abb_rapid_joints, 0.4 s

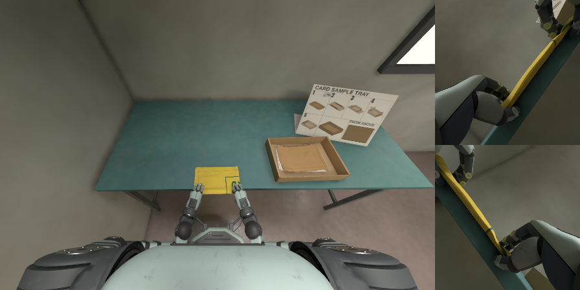R joints 8 31 87 89 -74 0 -151, 369 -86 807, 75 16 -64, 60 23 77, 14, tips 13 21 105, 18 48 107, 4 47 106, -11 45 102. L joints 9 29 85 86 -77 2 -151, 369 82 802, 75 -15 -64, -60 23 -76, 14, tips 13 -29 103, 17 -54 105, 3 -57 105, -10 -53 102. Torso joints 826. Base. Head 0 55. Camera 124 0 1548, 57 0 -82, 0 -100 0
T_ROB_R: MoveAbsJ [7.7,31.0,87.0,88.7,-74.4,0.4,-151.0], vmax, fine, tool0;
T_ROB_R: g_MoveTo 13.8;
T_ROB_R: Set_thumb [12.5,21.2,104.8];
T_ROB_R: Set_index [18.1,47.9,107.0];
T_ROB_R: Set_middle [3.7,47.3,105.9];
T_ROB_R: Set_ring [-10.9,45.2,102.1];
T_ROB_L: MoveAbsJ [8.8,29.1,84.5,86.3,-76.8,2.0,-150.7], vmax, fine, tool0;
T_ROB_L: g_MoveTo 13.9;
T_ROB_L: Set_thumb [13.4,-28.6,103.1];
T_ROB_L: Set_index [17.5,-53.6,104.5];
T_ROB_L: Set_middle [3.2,-56.5,105.0];
T_ROB_L: Set_ring [-10.5,-52.7,101.8];
Set_torso [825.9];
Set_base [0.0,0.0,0.0];
Set_head [0.0,54.9];

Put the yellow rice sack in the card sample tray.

T_ROB_R: MoveAbsJ [6.7,31.5,87.9,90.0,-74.0,-0.3,-152.1], vmax, fine, tool0;
T_ROB_R: g_MoveTo 8.6;
T_ROB_R: Set_thumb [12.3,20.9,104.8];
T_ROB_R: Set_index [18.0,44.9,105.4];
T_ROB_R: Set_middle [3.6,38.1,105.8];
T_ROB_R: Set_ring [-10.9,38.7,102.2];
T_ROB_L: MoveAbsJ [6.0,29.5,88.4,88.0,-74.7,-0.7,-152.7], vmax, fine, tool0;
T_ROB_L: g_MoveTo 0.0;
T_ROB_L: Set_thumb [13.5,-36.4,100.9];
T_ROB_L: Set_index [17.2,-48.1,103.4];
T_ROB_L: Set_middle [3.2,-53.6,104.0];
T_ROB_L: Set_ring [-10.5,-50.6,101.9];
